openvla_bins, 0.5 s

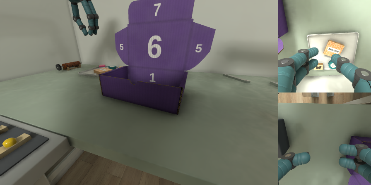R 225 -72 106, -16 86 48, -95 -26 16, 44, tips 0 -31 129, 12 30 130, -12 30 130. L -203 -251 423, 8 83 56, -90 -18 39, 23, tips 0 21 150, 12 -19 150, -12 -19 150. Base. Head 13 25. Camera 954, 0 -91 -42

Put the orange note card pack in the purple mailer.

128 128 128 128 128 128 88 128 128 128 128 128 128 128 128 128 128 128 128 128 128 128 255 128 157 123 128 100 124 128 101 124 128 128 128 128 128
